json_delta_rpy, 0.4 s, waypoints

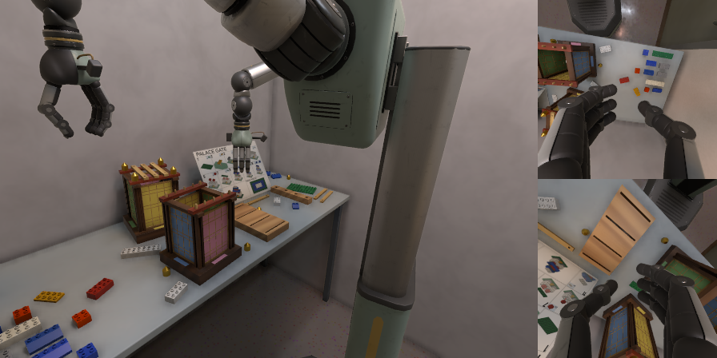R 459 -226 274, -2 1 -100, -52 85 2, 27, tips 0 -23 145, 23 22 147, 0 22 146, -23 22 147. L 500 317 492, 1 -1 -100, 13 99 -1, 31, tips 0 25 145, 23 -23 147, 0 -23 147, -23 -24 147. Base. Camera -96 644 604, 42 -84 -34, -89 -46 4

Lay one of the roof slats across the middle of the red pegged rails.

{"right": {"position": {"x": -32.9, "y": -98.9, "z": -36.8}, "rotation": {"roll": -0.2, "pitch": -0.1, "yaw": -25.4}, "thumb": {"thumb_x": 0.0, "thumb_y": 0.4, "thumb_z": -0.6}, "index": {"index_x": 0.0, "index_y": -0.1, "index_z": 0.1}, "middle": {"middle_x": 0.0, "middle_y": 0.1, "middle_z": -0.1}, "ring": {"ring_x": 0.0, "ring_y": -0.1, "ring_z": 0.1}}, "left": {"position": {"x": -0.1, "y": -0.8, "z": 0.3}, "rotation": {"roll": 0.1, "pitch": 0.0, "yaw": 0.0}, "thumb": {"thumb_x": 0.0, "thumb_y": 0.8, "thumb_z": -0.1}, "index": {"index_x": 0.0, "index_y": 0.6, "index_z": -0.1}, "middle": {"middle_x": 0.0, "middle_y": 0.6, "middle_z": -0.1}, "ring": {"ring_x": 0.0, "ring_y": -0.1, "ring_z": -0.1}}, "base": {"forward": -0.1, "left": -0.1, "turn_left": 0.0}}
